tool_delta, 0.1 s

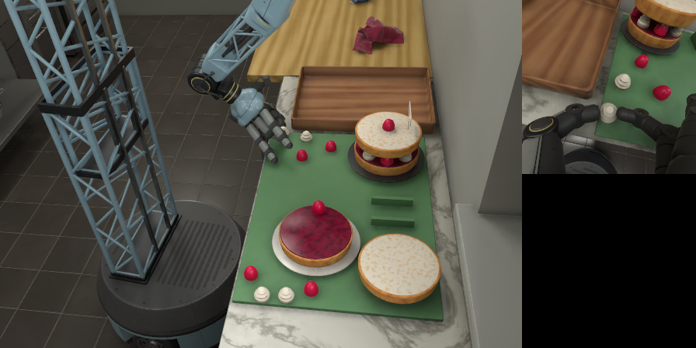R -11 928 1219, 72 69 -8, -1 -11 -99, 24, tips 0 -26 159, 30 124 157, 0 22 161, -30 125 157. Camera 955, -5 67 74, 100 8 0

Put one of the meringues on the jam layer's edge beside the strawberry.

R500500500500500500485t500501498i500495505m500496497r500496503
